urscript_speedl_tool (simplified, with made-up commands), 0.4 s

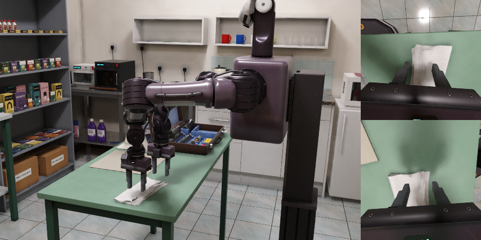R -74 591 1504, 0 100 0, 91 0 -43, 50. L -161 589 1340, 0 100 0, -90 0 43, 50. Base. Camera 650, 0 23 97, 100 -2 0

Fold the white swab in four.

right: speedl(in_tool([0.006, -0.002, 0.059, -0.01, 0.00, 0.00]), a=5)
right: rq_move(156)
left: speedl(in_tool([0.010, 0.005, 0.061, 0.00, 0.00, -0.01]), a=5)
left: rq_move(156)
set_base([0.000, 0.000, 0.000])
